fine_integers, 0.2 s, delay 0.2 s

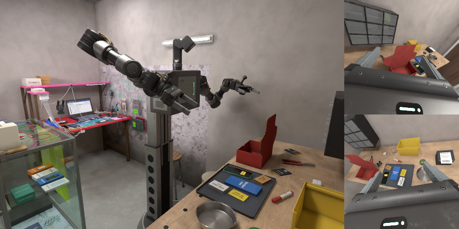R 413 -414 417, 81 29 -51, 29 -95 -9, 110. L 432 390 409, 79 -59 -17, -59 -80 5, 110. Base. Camera 825 -1092 571, -58 78 -23, 80 60 0
41317,-41408,41741,-25314,-3038,-14179,11000,43232,38962,40919,20255,-6199,16711,11000,0,0,0

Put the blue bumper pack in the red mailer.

43958,-40953,40155,-25618,-2791,-14062,9986,43239,38956,40909,20253,-6199,16708,11000,0,0,1
